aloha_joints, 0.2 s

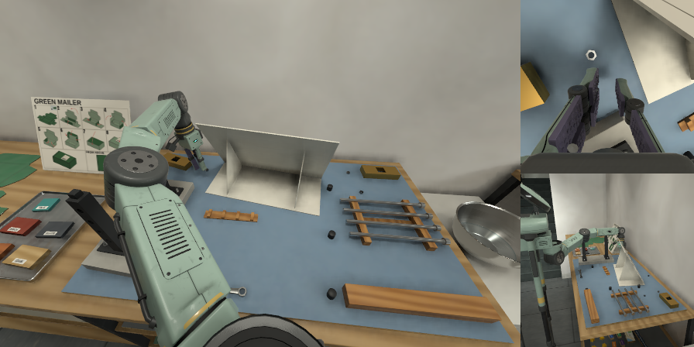R joints -46 104 110 44 57 89 -137, 842 259 70, -2 -16 -99, -61 -78 14, 20. Torso joints 600. Base. Camera 240 3 558, 75 3 -66, 3 -100 0
[-0.811, 1.821, 1.914, 0.770, 0.996, 1.560, -2.388, 0.17, 0.600, 0.000, 0.000, 0.000]

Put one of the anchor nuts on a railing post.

[-0.796, 1.811, 1.897, 0.733, 1.015, 1.559, -2.224, 0.17, 0.600, 0.000, 0.000, 0.000]
